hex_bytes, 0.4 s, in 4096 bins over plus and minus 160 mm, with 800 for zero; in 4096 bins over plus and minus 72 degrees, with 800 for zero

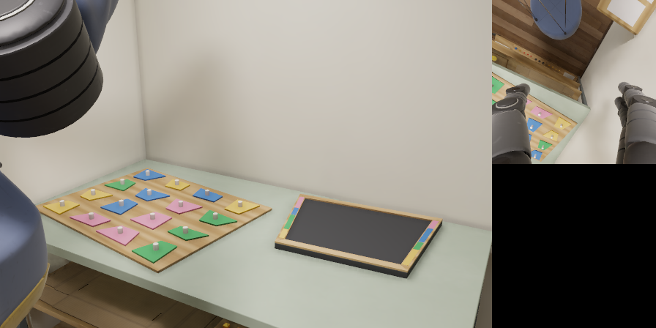R -628 331 985, 0 100 0, -99 0 10, 152, tips 0 -92 177, 15 90 178, -15 90 178. Base. Camera 600, 0 33 94, 100 0 0

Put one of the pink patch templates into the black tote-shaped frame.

47A3D1995800800800000800800800800800800800800800800800800
